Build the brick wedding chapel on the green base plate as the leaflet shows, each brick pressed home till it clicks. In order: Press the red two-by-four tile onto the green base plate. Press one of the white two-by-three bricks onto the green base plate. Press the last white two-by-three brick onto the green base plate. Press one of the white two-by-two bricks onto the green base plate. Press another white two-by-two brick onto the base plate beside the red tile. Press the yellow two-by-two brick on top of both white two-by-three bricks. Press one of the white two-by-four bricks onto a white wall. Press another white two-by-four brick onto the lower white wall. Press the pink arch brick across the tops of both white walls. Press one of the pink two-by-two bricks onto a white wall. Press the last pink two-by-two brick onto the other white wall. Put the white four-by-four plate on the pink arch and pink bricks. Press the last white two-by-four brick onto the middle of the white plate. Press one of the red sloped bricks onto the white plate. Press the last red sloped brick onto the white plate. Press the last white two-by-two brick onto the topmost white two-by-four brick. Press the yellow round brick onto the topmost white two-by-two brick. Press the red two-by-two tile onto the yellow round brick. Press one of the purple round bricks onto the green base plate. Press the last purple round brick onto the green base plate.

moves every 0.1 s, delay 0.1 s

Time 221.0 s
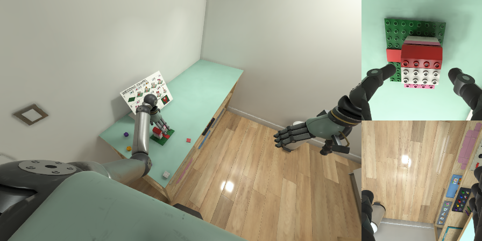C549 R609601305500600500407500536126t500425645i523574647m500574647r477574647e623508234 L456671385500600500417500556070t500545646i523397629m500457647r477400632e453629299 E520549

Lt500496500m500505500
Lm500505500
Lt500495500m500505500
Lt500495500m500505500
Lm500505500
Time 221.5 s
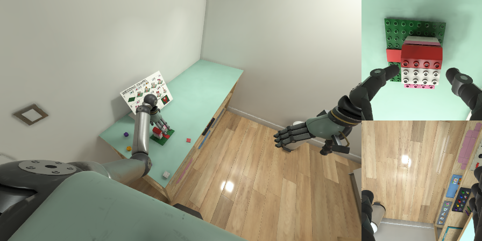C549 R609601305500600500407500536126t500425645i523574647m500574647r477574647e623508234 L456671385500600500417500556060t500541645i523397629m500463647r477398629e453629299 E520549

Lt500495500m500505500
Lt500495500m500505500
Lt500495500m500505500
Lt500495500m500505500
Lt500494500m500505500
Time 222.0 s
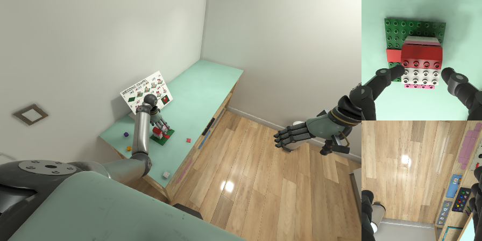C549 R609601305500600500407500536126t500425645i523574647m500574647r477574647e623508234 L456671385500600500417500556047t500535645i523397629m500470647r477398629e453629299 E520549

Lt500494500m500505500
Lt500494500m500505500
Lt500494500m500505500
Lt500494500m500505500
Lt500494500m500505500
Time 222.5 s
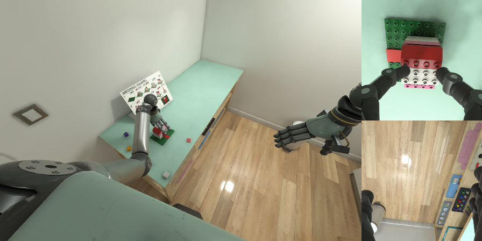C549 R609601305500600500407500536126t500425645i523574647m500574647r477574647e623508234 L456671385500600500417500556032t500527645i523397629m500478647r477398629e453629299 E520549

Lt500494500m500505500
Lt500494500m500505500
Lt500494500m500505500
Lt500494500m500505500
Lt500494500m500505500
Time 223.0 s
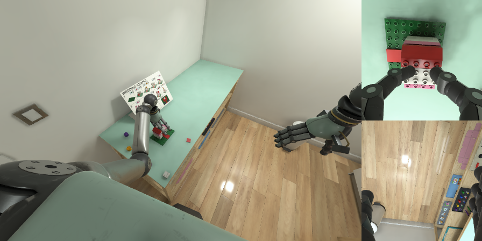C549 R609601305500600500407500536126t500425645i523574647m500574647r477574647e623508234 L456671385500600500417500556016t500519645i523397629m500485647r477398629e453629299 E520549

Lt500494500m500506500
Lt500494500m500506500
Lt500494500m500506500
Lt500494500m500506500
Lt500494500
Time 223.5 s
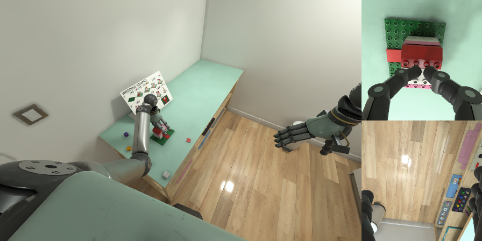C549 R609601305500600500407500536126t500425645i523574647m500574647r477574647e623508234 L456671385500600500417500556000t500511645i523397629m500493647r477398629e453629299 E520549

L500502499t500495498m500506497r500501501
L500508498501500500500t500491496i500503503m500513494r500505504
L500511498t500496498i500505504m500506497r500506505
L499508498t500496498i500505504m500507497r500506505
L500508498t500494498i500503503m500509496r500505504
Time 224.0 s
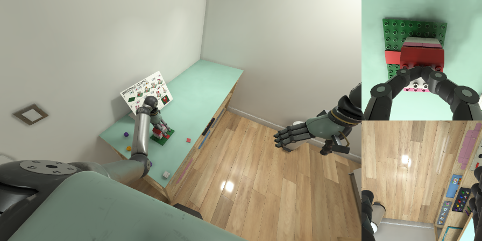C549 R609601305500600500407500536126t500425645i523574647m500574647r477574647e623508234 L456674385500600501417499556000t500507645i523401632m500495647r477402633e452630298 E520549

L500511498499500500500t500490495i500506504m500516492r500506505
L500513497t500487494i500506505m500521489r500507505
L500516497498500499500i500507505r500507504
L500517496i500507504r500505503
Li500505503r500506503
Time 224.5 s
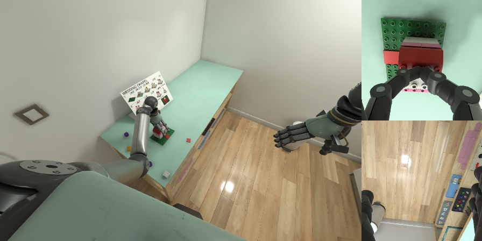C549 R609601305500600501407500536126t500425645i523574647m500574647r477574647e623508236 L456674386499600502417499556000t500506643i523409638m500495646r477412640e451630299 E520549

L501514496i500506503r500507504
L501509497i500507504
L501504498r500506503
L501498498499501499500i500505503
L501490499
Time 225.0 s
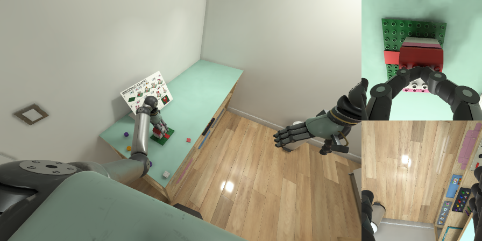C549 R609601305500600500407500536126t500425645i523574647m500574647r477574647e623508235 L456674385500600500417500556000t500507644i523418644m500495646r477420644e452629299 E520549

L500480499r500502501
L500479498
hold
L499497499
Li500500499
